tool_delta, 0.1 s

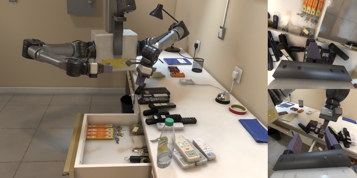R -122 424 1183, 86 16 48, 50 -29 -81, 70. L 54 497 1186, -28 96 -6, -19 1 98, 0. Camera 793, 2 41 91, 100 -5 0

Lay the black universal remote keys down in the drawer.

R500500500 L492499523499486501540
